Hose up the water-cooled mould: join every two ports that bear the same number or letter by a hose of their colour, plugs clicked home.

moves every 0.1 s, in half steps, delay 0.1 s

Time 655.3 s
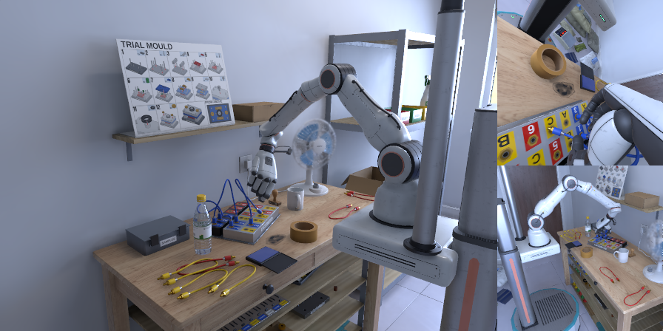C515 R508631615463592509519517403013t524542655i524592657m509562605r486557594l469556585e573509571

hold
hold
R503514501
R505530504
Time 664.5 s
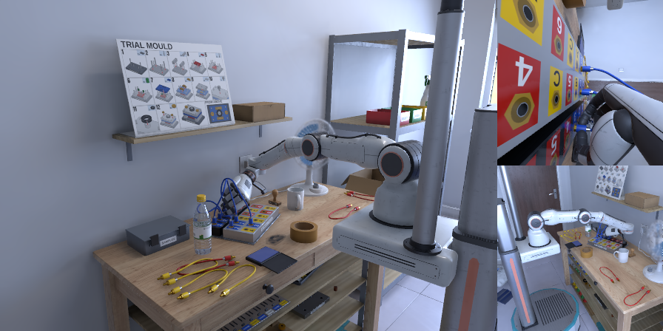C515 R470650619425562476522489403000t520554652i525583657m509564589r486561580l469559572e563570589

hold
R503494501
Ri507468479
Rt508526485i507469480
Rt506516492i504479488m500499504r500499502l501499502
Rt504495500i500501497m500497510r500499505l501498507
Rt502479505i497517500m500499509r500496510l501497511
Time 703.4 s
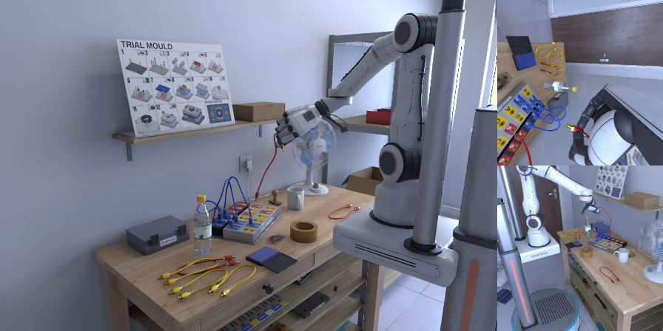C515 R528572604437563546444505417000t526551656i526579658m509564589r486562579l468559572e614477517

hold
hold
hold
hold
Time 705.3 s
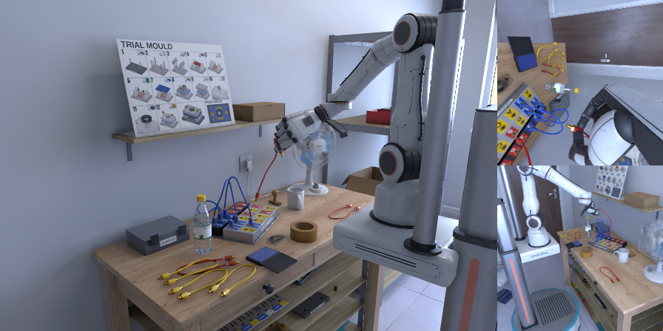C515 R527578600437563546444505417000t526551656i526579658m509564589r486562579l468559572e614477518

R494568497t504534476
R492570518
R485566531
R481558540
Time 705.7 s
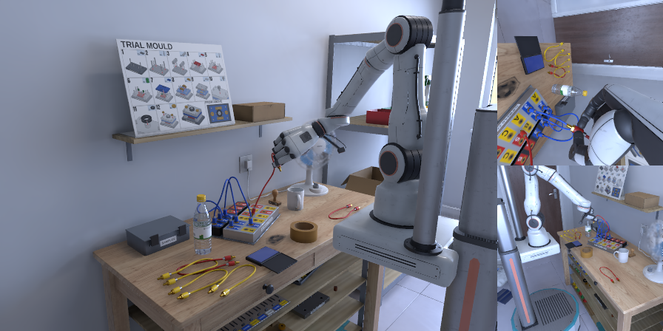C515 R525592599437563546444505417000t526551656i526579658m509564589r486562579l468559572e610478527

R479552546
R477546549
R474544553
R473542554
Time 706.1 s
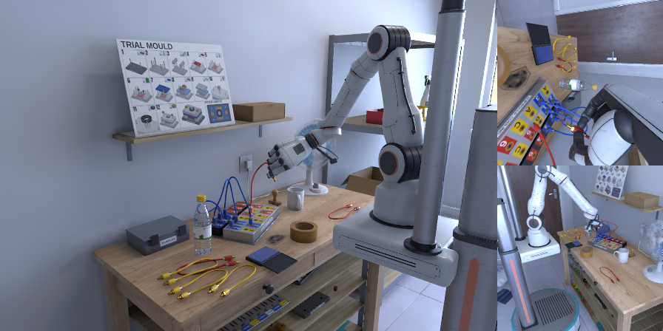C515 R520604609437563546444504417000t526551656i526579658m509564589r486562579l468559572e603483544

R473540554
R474538556
R472536557
R471536555
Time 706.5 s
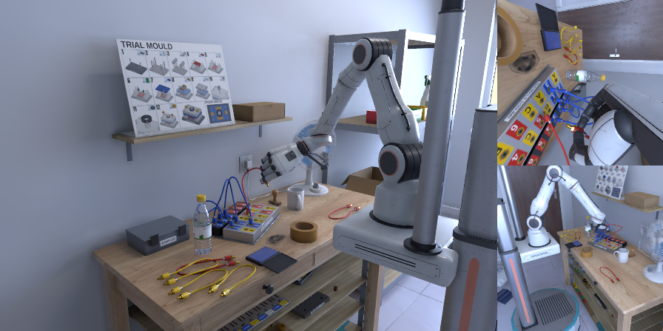C515 R514614622437563545444504417000t526552656i526579658m509564589r486562579l468559572e596490559

R473536554
R474538556
R473538554
R474540553
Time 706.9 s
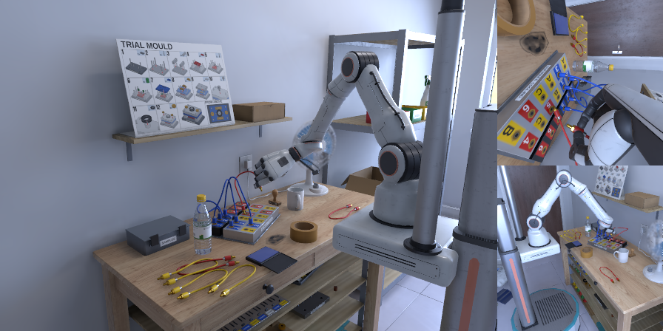C515 R507623634437563545444504417000t526552656i526579658m509564589r486562579l468559572e591500571

R475540550
R478542544
R483542535
R488538527
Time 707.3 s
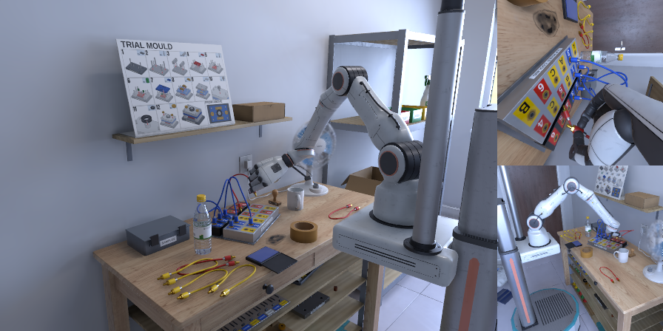C515 R502633645437563545444504417000t526552656i526579658m509564589r486562579l468559572e586512581

R492530518
R496524509
R499520503
R502512499
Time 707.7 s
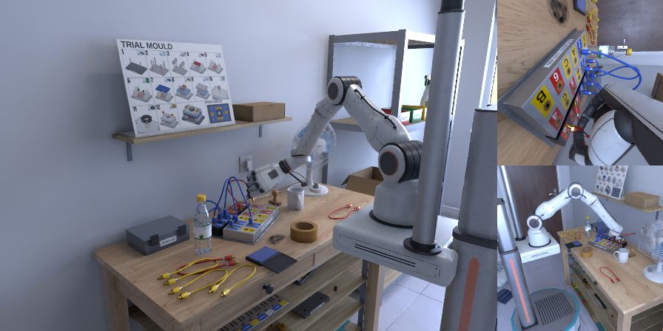C515 R499642650437563546444504417000t526552656i526579658m509564589r486562579l468559572e584520586

R502502499
hold
hold
hold
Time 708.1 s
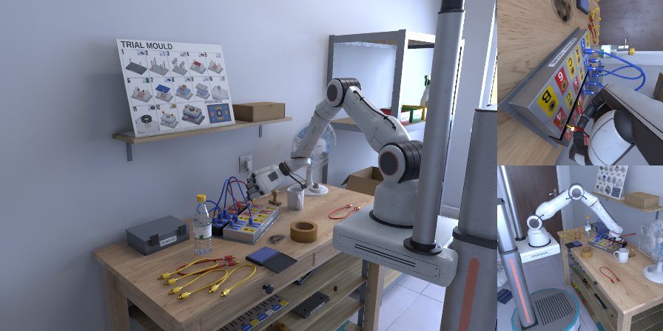C515 R499643650437563546444505417000t526552656i526579658m509564589r486562579l468559572e583520586

hold
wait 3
R504502495498502501500
R508506493
R508508493
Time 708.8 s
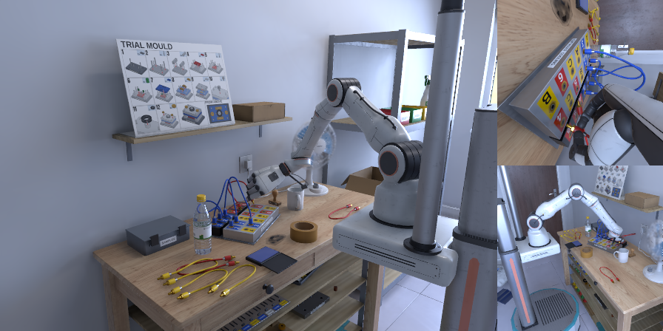C515 R500643650437563546443504418000t526552656i526579658m509564589r486562579l468559572e584520586

R505508497t503533477i507470480
R505510497
R505510497
R508504493
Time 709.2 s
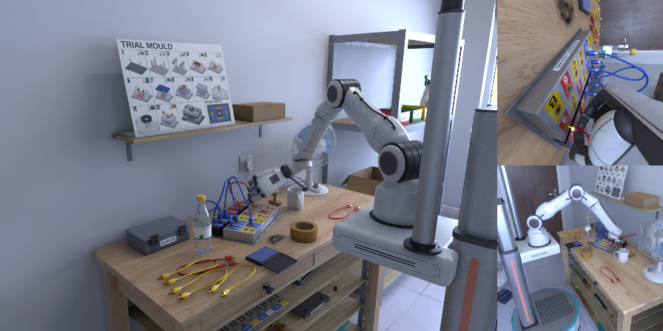C515 R501646649437563546443504418000t525552655i526580658m509564589r486562579l468559572e584521587

R510502492
R513504491
R517506489
R518506488
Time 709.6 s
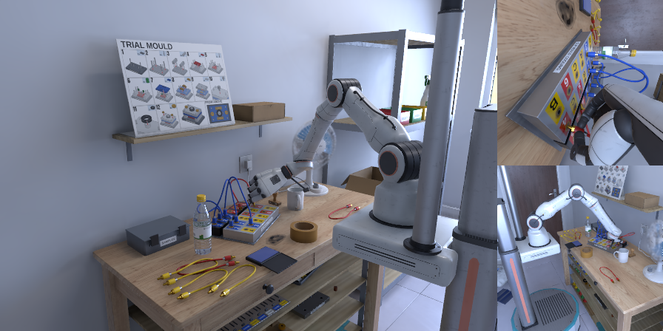C515 R501646648437562546443504418000t523552655i525580659m509564589r486562579l468559572e584521587

R519506489
Ri507468477
hold
hold
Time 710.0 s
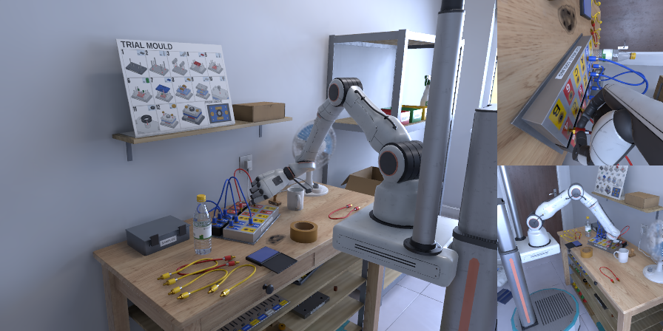C515 R504646646437562546443503418000t520554654i525581661m509564589r486562579l468559572e585520587

hold
hold
Rt509530479i507467475
hold
